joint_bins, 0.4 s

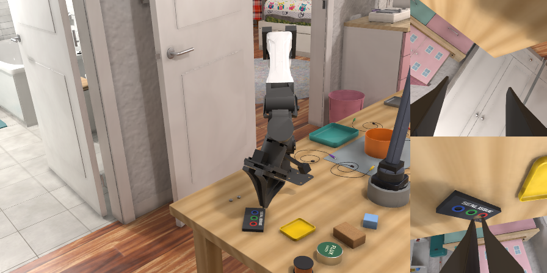R joints 38 -24 145 30 111 34, 273 -180 44, 58 1 -82, 2 100 2, 10. L joints -21 -56 155 28 67 12, 282 304 105, 83 -10 -54, -15 91 -39, 75. Camera 961 395 623, -61 -68 -40, -72 69 -7

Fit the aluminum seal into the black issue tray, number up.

104 151 126 112 127 125 21 128 128 128 128 128 128 255
